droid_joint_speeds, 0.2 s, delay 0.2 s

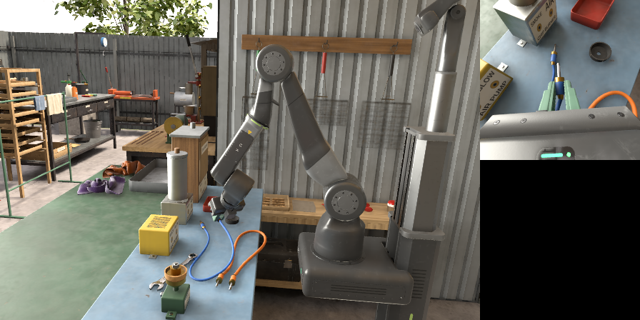R joints 5 38 111 93 -32 -51, 453 -152 86, 37 -56 -74, -83 -55 1, 15. Torso joints 488. Base. Camera 286 1050 618, 8 -96 -26, -100 -9 3

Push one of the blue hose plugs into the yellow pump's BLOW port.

[-0.02, 0.00, 0.11, -0.93, 0.35, 0.37, 1.00, 0.000, 0.000, 0.000, 0.00]
